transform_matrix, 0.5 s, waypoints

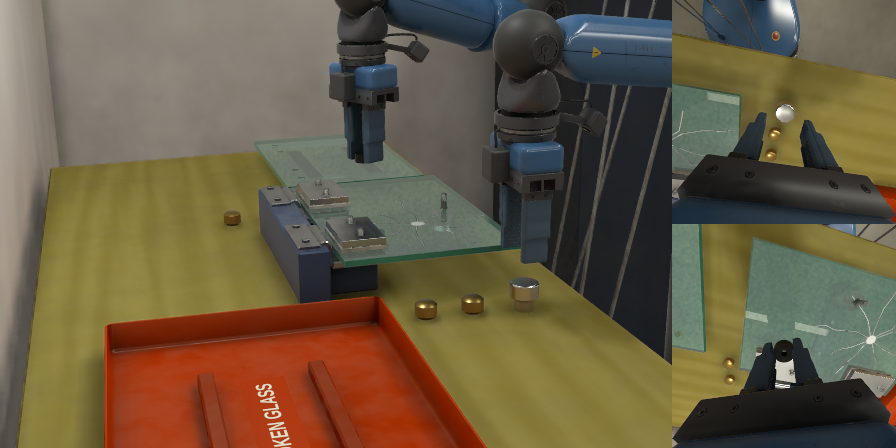R 392 -99 120, -1 1 -100, -41 91 1, 26. L 294 234 79, 0 0 -100, 0 100 0, 49. Base. Camera 739 1279 454, -20 -93 -30, -97 22 -3
right matrix: -0.911 -0.412 -0.007 0.392 -0.412 0.911 0.010 -0.099 0.002 0.012 -1.000 0.120; gripper: 0.026
left matrix: -1.000 -0.001 0.001 0.294 -0.001 1.000 0.000 0.234 -0.001 0.000 -1.000 0.079; gripper: 0.049
base: 0.000 0.000 0.000

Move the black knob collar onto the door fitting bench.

right matrix: -0.986 -0.168 -0.002 0.514 -0.168 0.986 -0.001 -0.245 0.002 -0.001 -1.000 0.117; gripper: 0.016
left matrix: -1.000 -0.001 0.001 0.351 -0.001 1.000 0.000 0.201 -0.001 0.000 -1.000 0.112; gripper: 0.094
